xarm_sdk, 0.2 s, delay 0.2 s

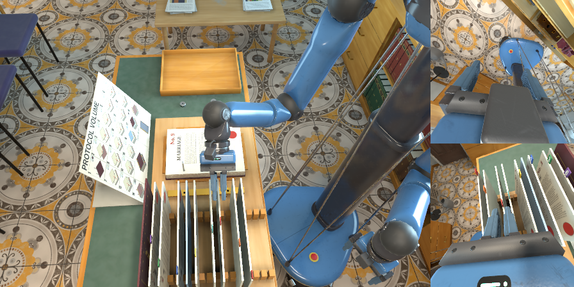R 548 -44 284, 32 67 -67, 88 -47 -6, 13. L 270 281 167, 0 0 -100, 0 -100 0, 94. Base. Camera 743 282 1105, -27 -49 -83, -88 48 1
right.set_servo_cartesian([547.9, -43.8, 284.4, -175.2, -48.1, 58.2])
right.set_gripper_position(122)
left.set_servo_cartesian([269.5, 281.2, 166.7, -180.0, 0.0, 0.0])
left.set_gripper_position(850)
base.move(0.0, 0.0, 0.0)

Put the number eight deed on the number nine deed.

right.set_servo_cartesian([562.4, -9.4, 268.6, -179.8, -44.2, 64.4])
left.set_servo_cartesian([269.4, 281.2, 166.7, -180.0, -0.1, 0.0])
base.move(0.0, -0.1, 0.0)
